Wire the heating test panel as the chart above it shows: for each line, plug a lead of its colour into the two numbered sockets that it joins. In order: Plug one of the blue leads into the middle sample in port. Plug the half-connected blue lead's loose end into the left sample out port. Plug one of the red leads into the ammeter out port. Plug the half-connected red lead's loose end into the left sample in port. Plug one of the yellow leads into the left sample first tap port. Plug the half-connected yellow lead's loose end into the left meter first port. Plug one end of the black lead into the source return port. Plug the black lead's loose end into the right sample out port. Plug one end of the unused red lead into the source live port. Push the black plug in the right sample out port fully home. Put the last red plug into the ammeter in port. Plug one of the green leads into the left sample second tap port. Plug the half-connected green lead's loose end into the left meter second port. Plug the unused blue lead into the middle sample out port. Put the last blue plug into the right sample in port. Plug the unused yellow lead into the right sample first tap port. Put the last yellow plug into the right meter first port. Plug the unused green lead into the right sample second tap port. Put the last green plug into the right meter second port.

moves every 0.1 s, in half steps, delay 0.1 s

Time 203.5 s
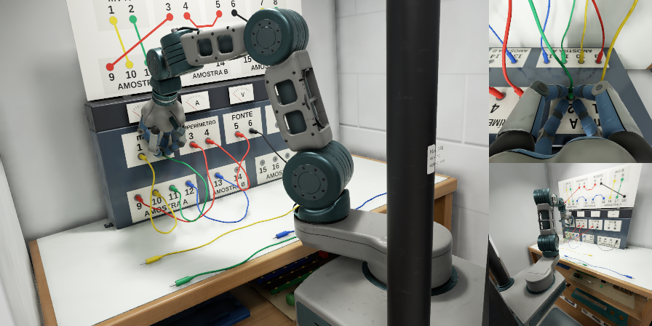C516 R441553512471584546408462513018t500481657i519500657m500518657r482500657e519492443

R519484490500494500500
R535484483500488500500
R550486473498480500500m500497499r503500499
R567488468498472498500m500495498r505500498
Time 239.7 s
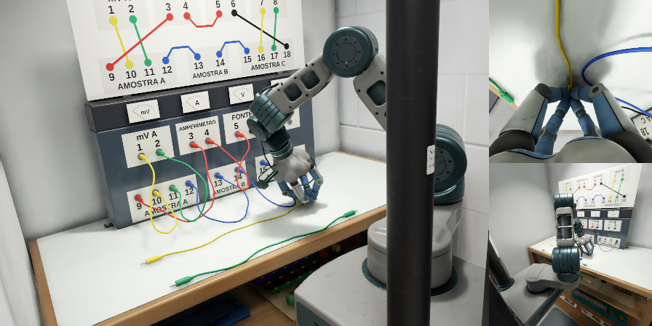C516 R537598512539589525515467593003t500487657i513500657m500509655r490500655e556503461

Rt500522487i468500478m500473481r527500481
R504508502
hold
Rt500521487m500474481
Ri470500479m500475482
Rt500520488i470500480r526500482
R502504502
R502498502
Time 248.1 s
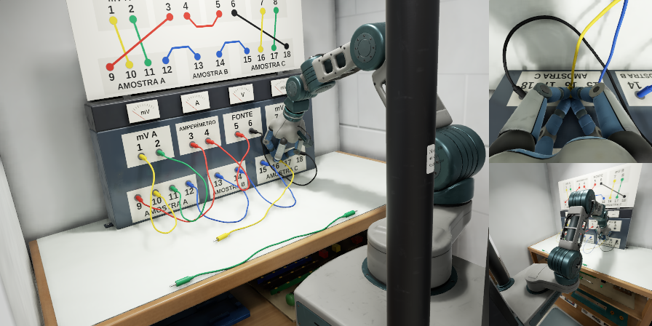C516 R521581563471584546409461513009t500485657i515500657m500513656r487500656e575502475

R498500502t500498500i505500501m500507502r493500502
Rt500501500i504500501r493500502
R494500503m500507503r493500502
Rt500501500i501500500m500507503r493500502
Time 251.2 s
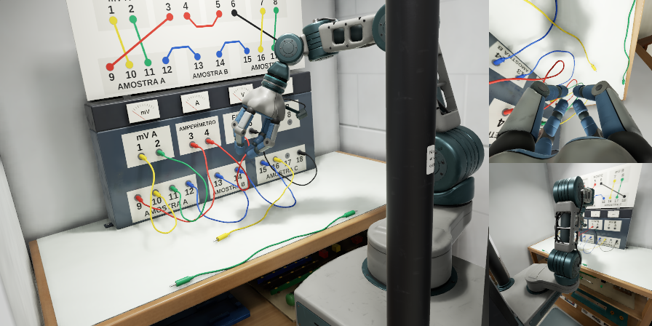C516 R496557495451587492452466419019t500481658i519500658m500519658r481500658e582493458

R441518425500462498500
R445528433500464500500
R455540444500464500500
R466556457500462498500e454524524
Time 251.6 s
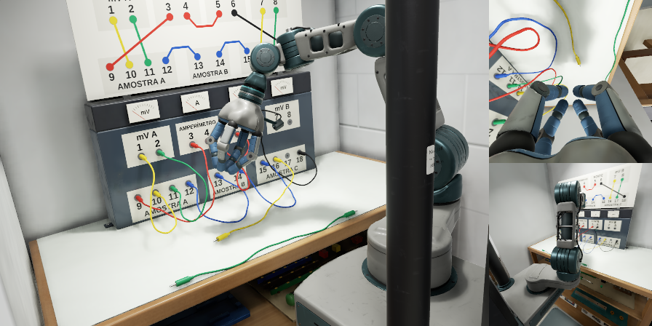C516 R484562479456588479475466409019t500481658i519500658m500519658r481500658e573494460

R477568474500466498500
R488578483500470500500
R493574489500474500500
R495564492500482500500
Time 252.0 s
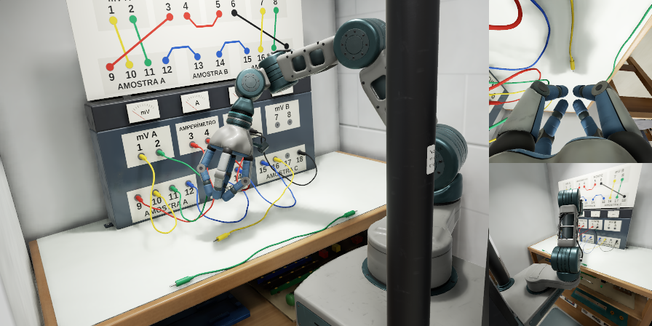C516 R480577473464588469498466406019t500481658i519500658m500519658r481500658e564499465

R495546492502488500500
R497528492
R497514494500498500500
hold
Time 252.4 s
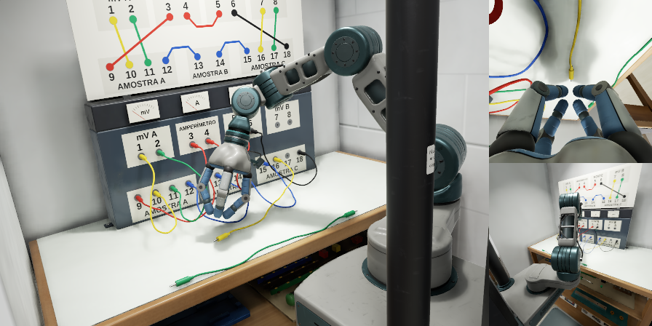C516 R479586471467588467506467406019t500481658i519500658m500519658r481500658e559503467

hold
hold
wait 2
R500508500
R500518500
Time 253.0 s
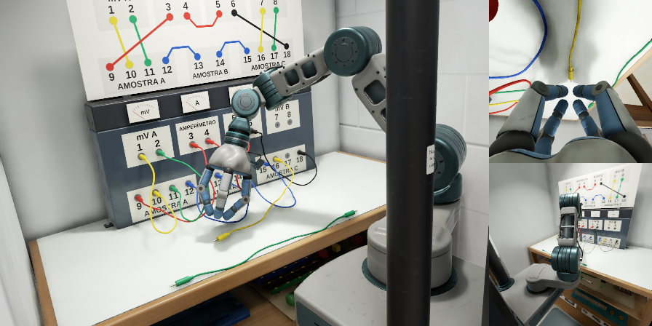C516 R479586471467588467506467406019t500481658i519500658m500519658r481500658e559503468

R500532498
R500542498
R502542498
R500534500
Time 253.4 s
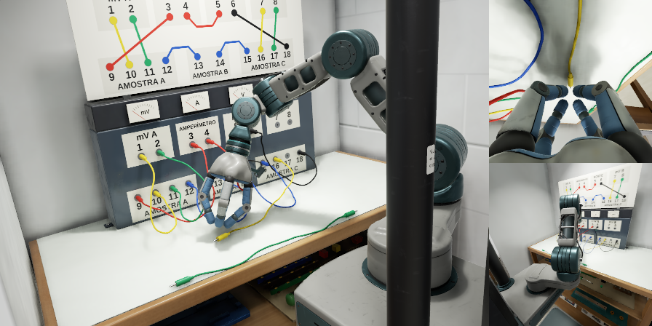C516 R479592471467588467506467406019t500481658i519500658m500519658r481500658e557504468

R500520500
R500510500t500505500i495500500m500495500r506500500
R500506500
R500504500t500505500i494500500m500495500r506500500
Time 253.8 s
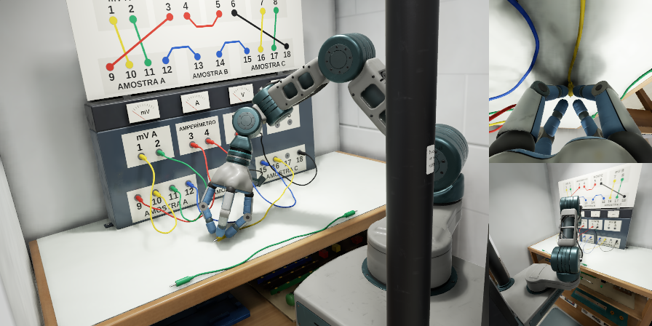C516 R479598471467588467506467406018t500482658i519500658m500519658r482500658e556506469

R500504500r502500500
R500506500t500510495i485500492m500486493r514500492
R500508500t500519489i472500483m500474484r526500483
R500508500t500522486i468500478m500471480r529500479
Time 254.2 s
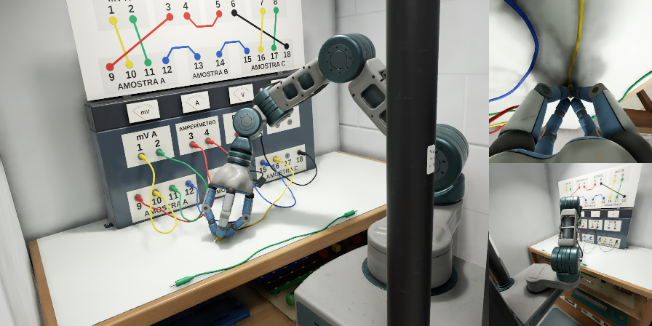C516 R479598471467588467506467406007t500486658i514500658m500512657r488500657e556506469

R500508500t500520488i471500480m500475482r526500482
Rm500476483r525500483
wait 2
R498504500
R498498500
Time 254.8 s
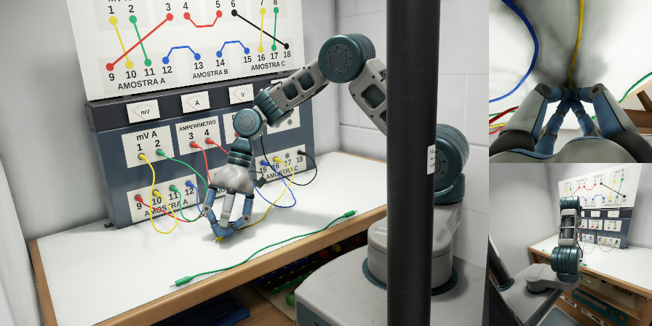C516 R479598471467588467506467406003t500487657i513500657m500509655r491500655e556506469

R500484500
R500468498500502502500t500522487i468500478m500473481r528500480
R500450500500506502500t500523485i466500475m500471478r530500477
R502436500500510500500
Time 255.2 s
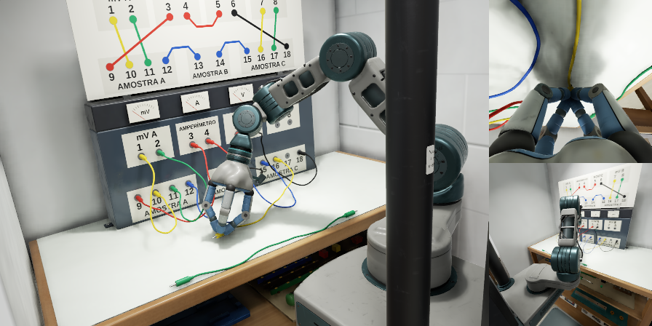C516 R479595471466588467505467406003t500487657i513500657m500509655r491500655e557505468

R500422500500518498500t500524485
R502412498500524498500t500519489i472500482m500477484r524500484
R504408502500530500500i472500481r524500483
R511412507500534500500t500522487i469500478m500473481r527500480
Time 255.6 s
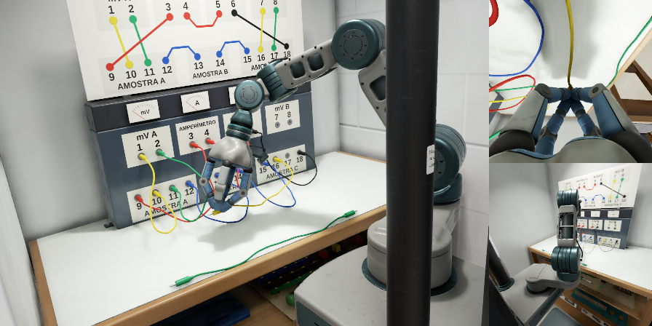C516 R479579471463588472493467406003t500487657i513500657m500509655r492500655e563499464

R523424514500538500500t500524485i466500475m500470478r530500477
R536438525500538498500
R554456537500538498500
R567470546500536500500
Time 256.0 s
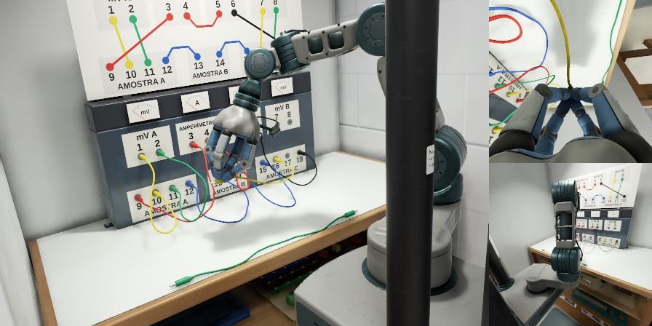C516 R484562475457589483468468411002t500487657i513500657m500509655r492500655e574494457

R575480553500538500500
R580484557500538498500
R582486557500538498500t500522487i468500478m500473481r527500480
R582488557500538498500t500523485i467500476m500472479r529500478
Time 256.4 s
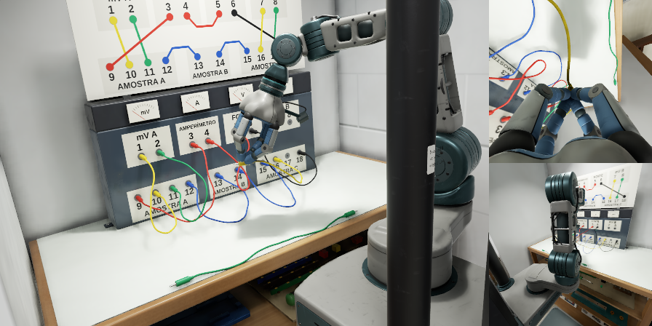C516 R499557486454589496444467424002t500487657i513500657m500509655r492500655e587491450

R582486557500538498500t500522486i468500478m500473480r527500480
R582486559500538498500t500516491i476500485m500481487r520500487
R582488559500538498500t500512493i481500489m500486491r515500491
R580488559500538498500t500511494i483500491m500488493r513500493
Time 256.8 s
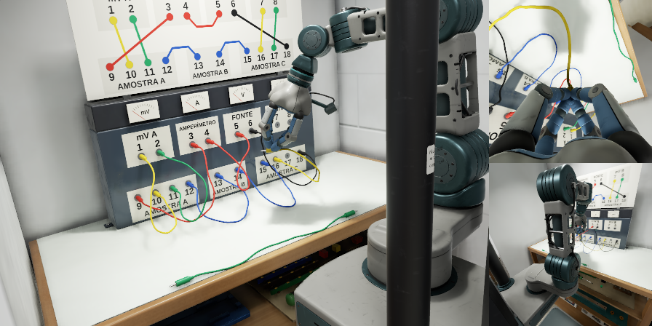C516 R517554499455589509425468443003t500487657i513500657m500509655r491500655e595490443

R576488559500538498500
R570488562500538498500t500512494i483500490m500487492r514500492
R555490569500538498500t500513493i481500489m500485491r516500490
R537492577500538498500t500514492i480500488m500484490r517500489
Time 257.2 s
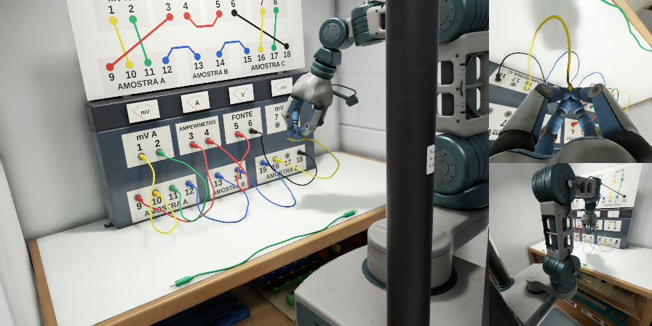C516 R533552512460589520411468466004t500487657i513500657m500510656r491500656e598490440

R518496585502538498500t500516491i476500486m500481488r520500487e486508540
R503496592502538500500t500518489i473500482m500477484r523500484
R489498593502536500500t500521487i470500479m500474481r526500481
R477502597500534500500t500523485i467500476m500472479r529500478
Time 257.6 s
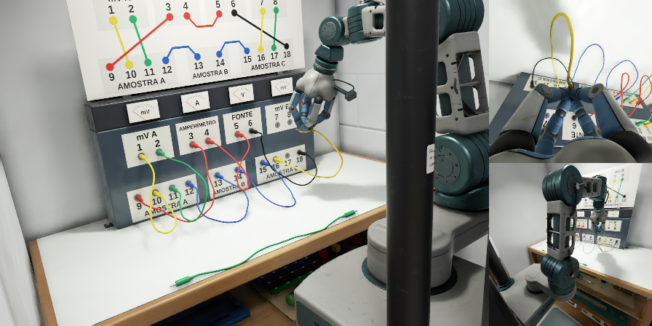C516 R539550530468590530405468493003t500487657i513500657m500509655r491500656e595492449

R472508589500530498500t500524484i466500474m500470477r530500476
R475508577502524500500r530500477
R476510563502514500500
R478510548502508500500
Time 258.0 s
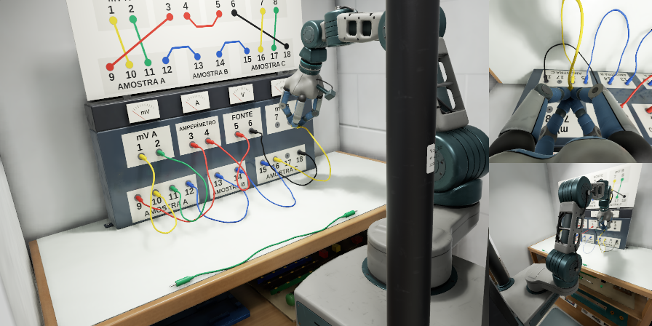C516 R535551549475590535406469513003t500487657i513500657m500509655r492500655e585495463

R483508532
R488504517t500519488i472500481m500477484r524500483
R495502507t500514492i480500488m500485490r516500490
R496500502502500500500t500511494i483500491m500488493r513500493
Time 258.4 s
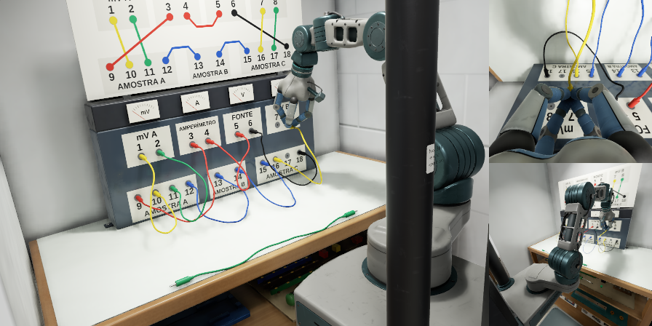C516 R531553557477590537406469517003t500487657i513500657m500509655r492500655e581497469

hold
hold
hold
hold
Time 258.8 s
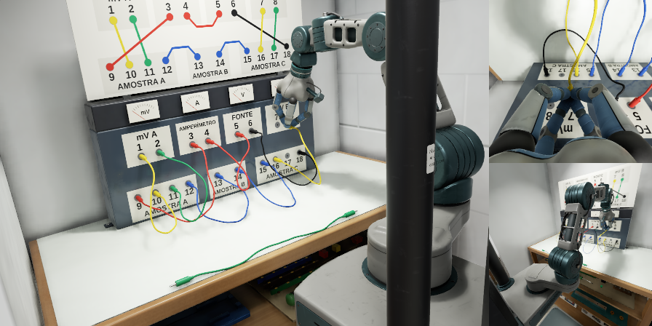C516 R531553557477590537406469517004t500487657i513500657m500510656r491500656e580497469

Rt500513493i482500489m500486491r515500491
R498500502m500485491
R495500507i481500489r516500490
R489500513t500514493m500484491
R486500521
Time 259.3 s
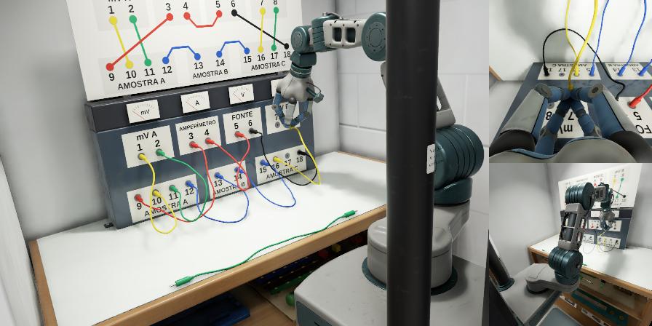C516 R530553558477590537406469517004t500487657i513500657m500510655r491500656e580498470

R484502526
R484500524500498500500
R490500517
R493500511
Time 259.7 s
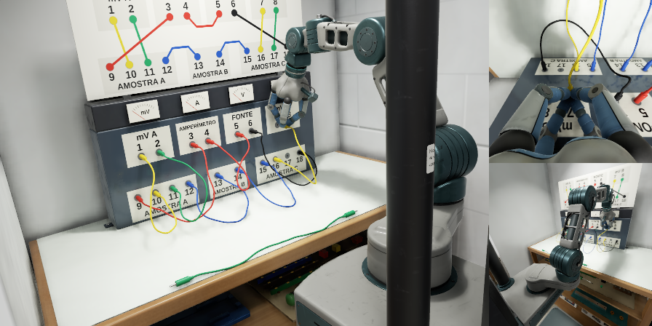C516 R527553563477590537406469516004t500487657i513500657m500510656r491500656e576500475

R495500509
R495500507
Rt500513493m500485491r515500491
Rt500515491i478500486m500482488r519500488
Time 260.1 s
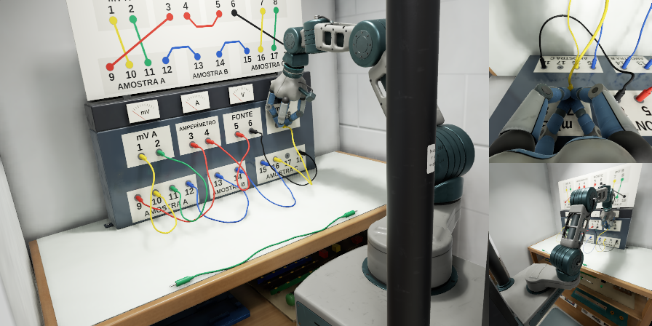C516 R526554564477590537406469516004t500487657i513500657m500510656r491500656e575500477

Rt500518489i475500483m500479485r522500485
Rt500520488i471500481m500476483r525500483
Rt500522486i468500477m500473480r528500479
R496498504504500502500t500524484i466500474m500470477r530500476
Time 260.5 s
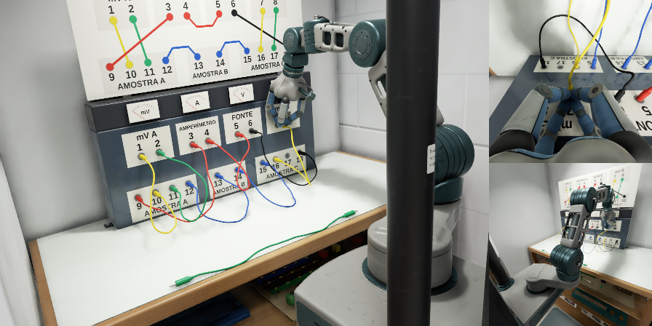C516 R526554564477590537406469516003t500487657i513500657m500509655r491500656e575500477

R497498508511500505500
R495498511513500509500r530500477
R495498509515500509500
R493498511513500509500e513502489
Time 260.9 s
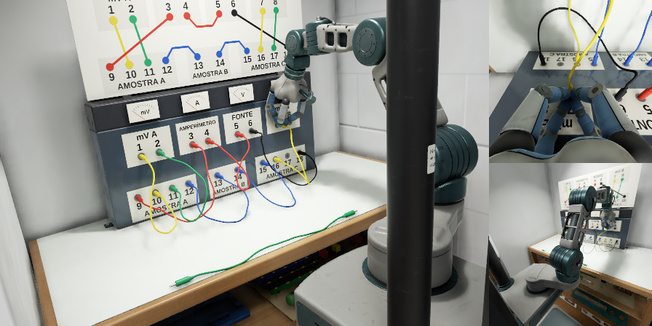C516 R526554565474587542407465514003t500487657i513500657m500509655r492500655e576500475

R489498515509500505500e506508497
R488498519
R486498521
R490498517
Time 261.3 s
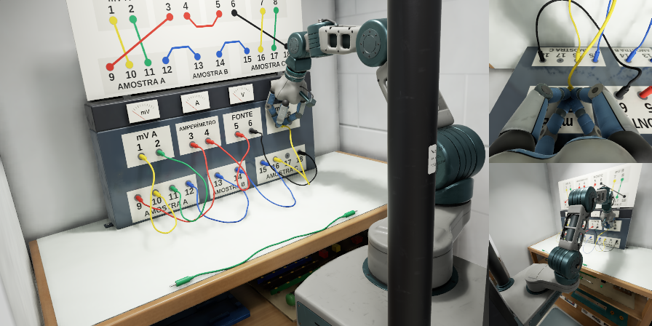C516 R525553566472585545408462513003t500487657i513500657m500509655r492500655e578500474

R488498517
R489498515
R495498509
R498498502
R500498498
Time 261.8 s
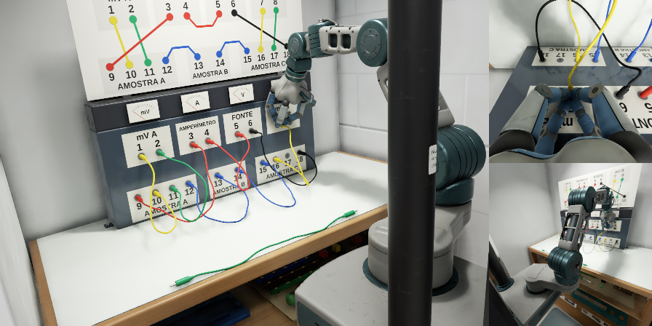C516 R525553566471584546408462513003t500487657i513500657m500509655r492500655e578500474

R502498496
R502498498
hold
hold
Rt500522486i468500477m500473480r528500480
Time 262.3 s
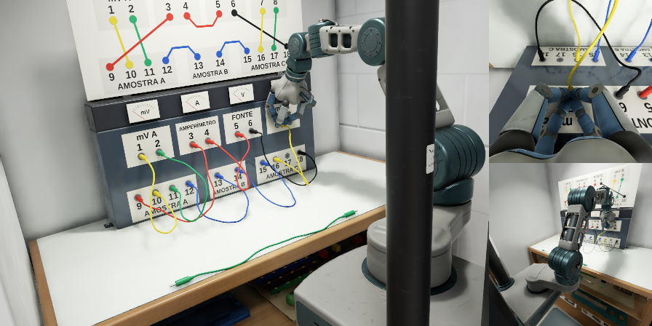C516 R525553566471584546408462512003t500487657i513500657m500509655r492500655e579500473

Rt500512492i481500487m500485490r515500490
Rt500500498i498500497m500502499r497500499
Rt500494500i506500500m500510502r490500502
Rt500494501i507500501
Rt500494501i507500501
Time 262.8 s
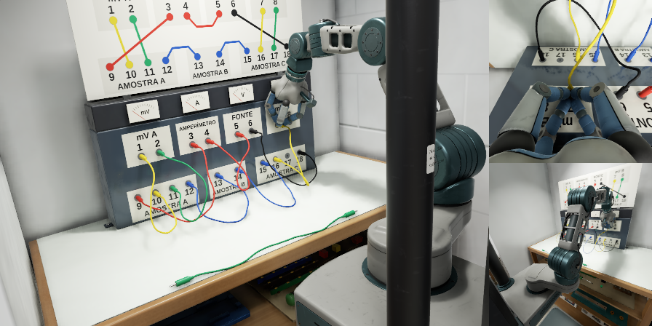C516 R525553566471584546408462512010t500484656i515500656m500513655r487500655e579500473

Rt500498500i505500501m500506502r493500502
Ri501500500m500506502r493500502
R496500502t500501500i499500500m500507503r492500503
Rm500507503r492500503
Rm500508503r492500503
R496498502m500508503r491500503
R498494500m500509504r491500504
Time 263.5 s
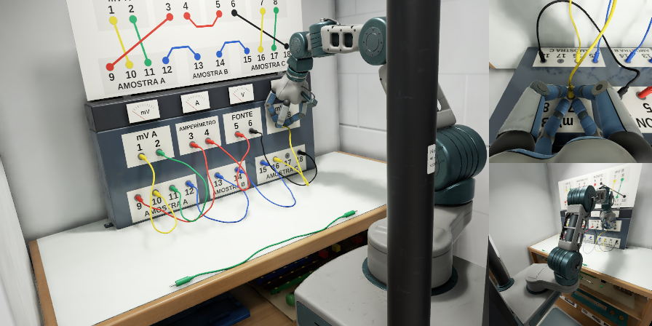C516 R526553565471584546408462513016t500481657i519500657m500516656r484500656e579500472

R501488494500502500500r491500504
R508484483500506500500m500508503
R515484470500512500500m500506502
R526486455500518500500m500499499r502500499
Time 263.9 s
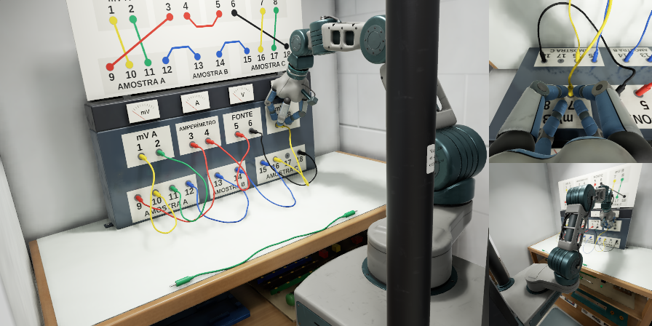C516 R527551564472584546409462514023t500481657i519500657m500523659r477500659e580498470

R533488445498526500500m500495498r505500498
R538492436498532498500
R540498432498536498500m500496499r504500499
R541500428498538498500
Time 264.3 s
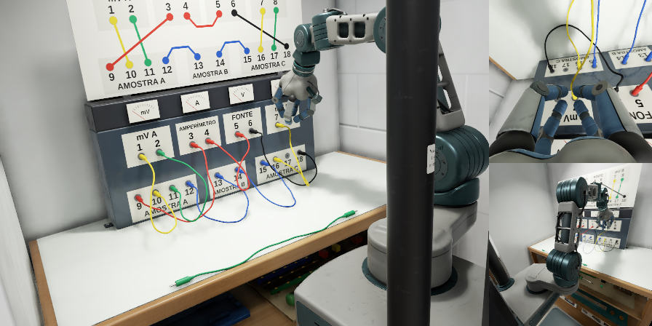C516 R534549553481584550413462531021t500481657i519500657m500521658r479500658e584494459

R541500428496538498500
R540500430496538498500
R540502430496540498500
R538506430496540498500
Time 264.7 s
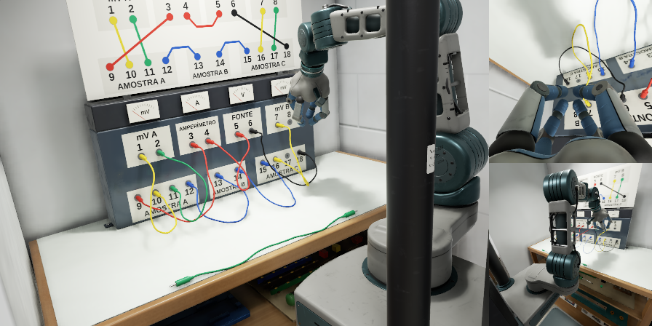C516 R543548538495585553425462554019t500481657i519500657m500519658r481500658e589491448

R534514433496540498500
R528524435496540498500
R524534437496538498500
R518546440496538498500e489502493
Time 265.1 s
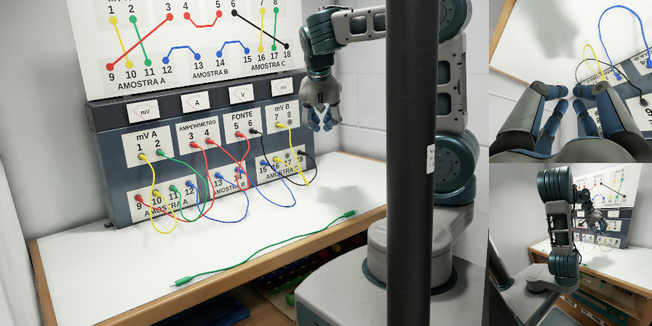C516 R551551523510586550443463574019t500481657i519500657m500519658r481500658e592490444

R517554442496540500500
R515558444496540500500
R513558447496538500500
R513558447496538500500
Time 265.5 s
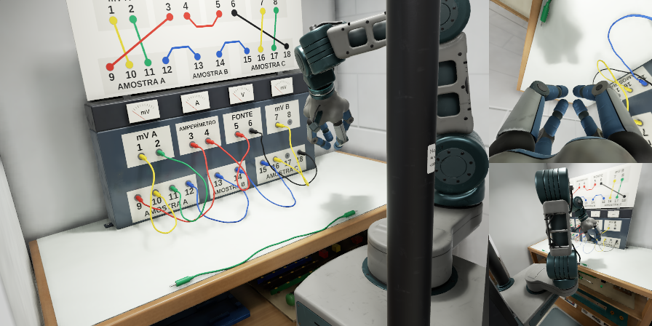C516 R556562510523587544467464587019t500481657i519500657m500519658r481500658e590490442

R515558444496538500500
R511556445498538502500
R507554447498536502500e488502505
R503548451496532502500e489500511
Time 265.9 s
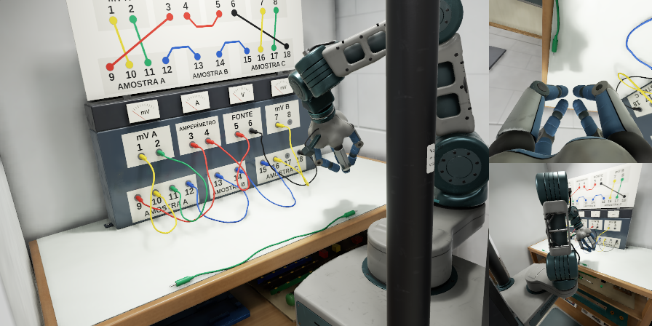C516 R559575499534587535493465594019t500481657i519500657m500519658r481500658e586491442

R498542458496528502500e487500509
R493532465498522502500e487500507
R494522474498514502500e491500507
R497516484498508502500
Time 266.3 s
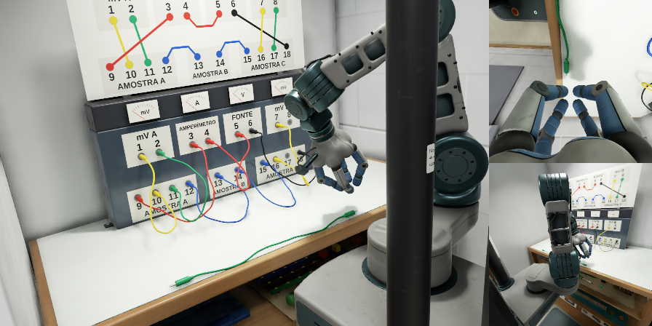C516 R559584489539588527513466593019t500481657i519500657m500519658r481500658e584491444

R499510492
R500504496
hold
hold
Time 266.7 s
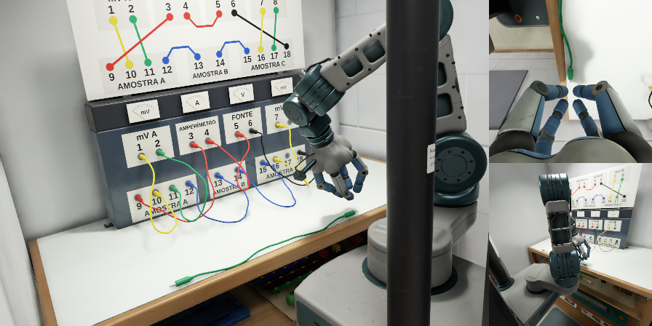C516 R558586487540588525516467593019t500481657i519500657m500519658r481500658e583491444

hold
hold
R500508500
R500520500
R500534500
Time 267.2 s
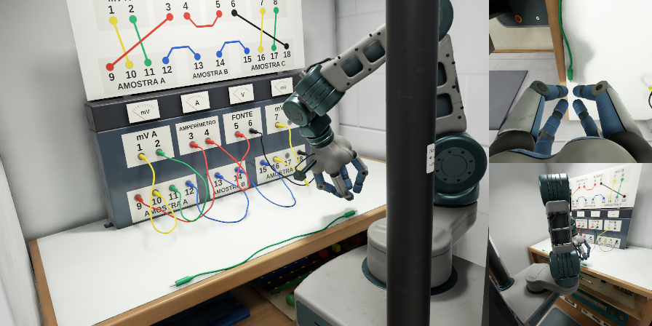C516 R558587487540589525516467593019t500481657i519500657m500519658r481500658e583491444

R500542502
R500540502
R500532500
R500520500
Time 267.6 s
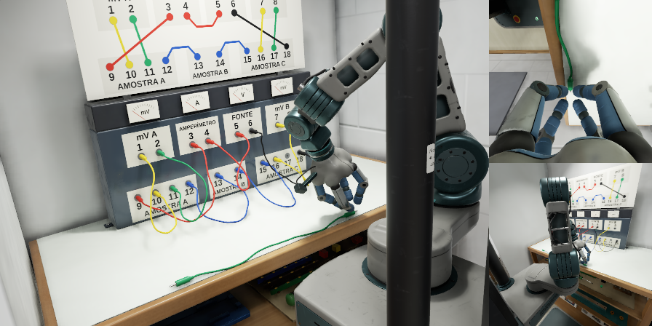C516 R558595487540588525516467593019t500481657i519500657m500519658r481500658e579493445

R500510500t500504500i495500500m500495500r506500500
R500506500
R500504500t500504500i495500500m500495500r506500500
R500504500t500505500i495500500m500495500r504500500
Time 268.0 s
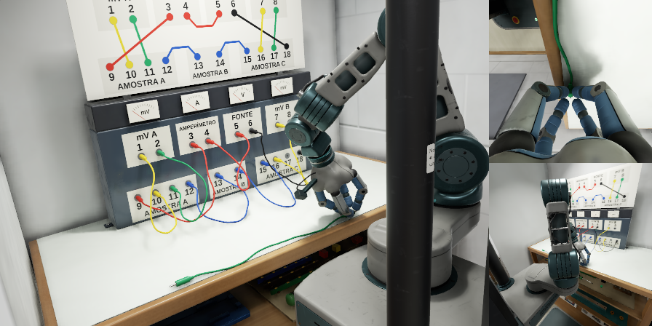C516 R558598487540588524516467593013t500484657i516500658m500516658r485500658e577493446

R500506500t500504498i492500496m500492496r508500496
R502506500t500514492i478500487m500479487r521500487
R502508502t500522486i467500477m500469478r532500477
Rt500520488i469500479m500472480r529500479
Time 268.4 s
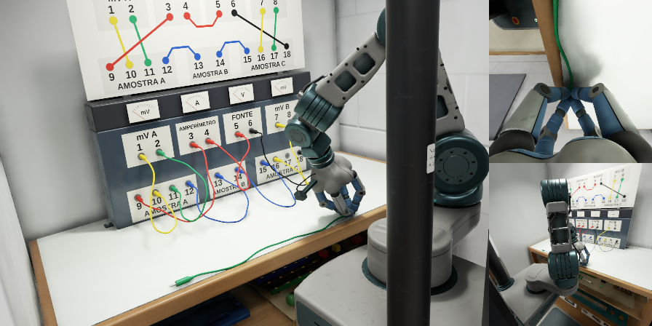C516 R558598487539589525516467593005t500487657i513500657m500510656r490500656e577493446

R502506502t500522487i467500477m500470478r531500477
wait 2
R502502502
R502496502
R502486502t500521487i468500478m500471479r530500478
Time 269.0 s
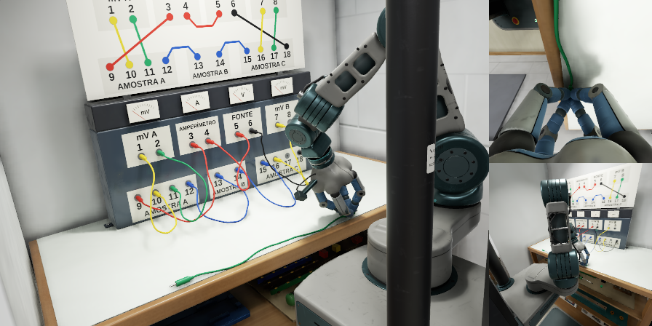C516 R558598487539589524516467593003t500487656i512500657m500509655r492500656e577493446

R502472500500498500500t500522486i467500476m500470478r531500477
R503462506500494500500i466500475m500469477r531500476
R501458512500490500500r532500476
R502456522502484502500
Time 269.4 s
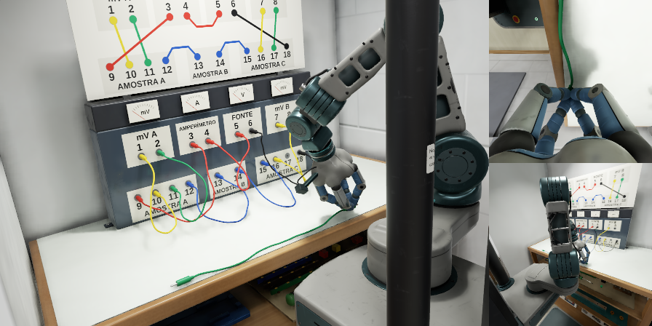C516 R559593487539589525514467593003t500487656i512500657m500509655r492500656e581492445

R505456532504478502500
R508462539504472504500t500521487i469500478m500472479r529500478
R508466547504468504500t500522486i467500476m500470478r530500477
R509468551507466505500t500523485i466500474m500469476r532500475
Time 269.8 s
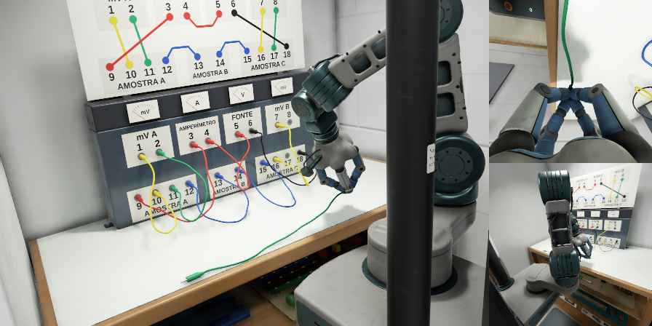C516 R559584494532589532500466594003t500487657i512500657m500509656r492500656e588490443

R509468551507464505500
R511468551505464506500t500521487i469500478m500472480r529500479
R511470551505464506500t500523485i466500474m500469476r532500475
R509470551505462508500
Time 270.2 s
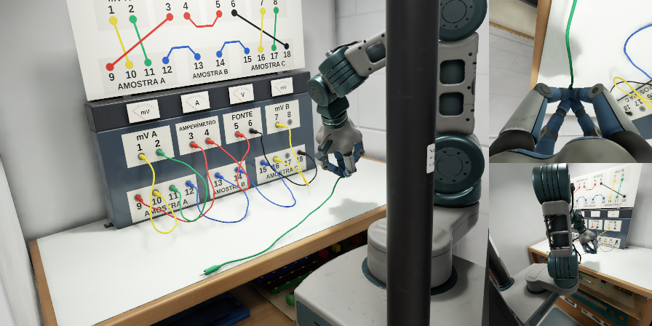C516 R561577505519589542478462590003t500487657i512500657m500509656r492500656e597490440

R509468551503462508500
R509468551503464508500
R509470553503464508500
R509470553503464508500
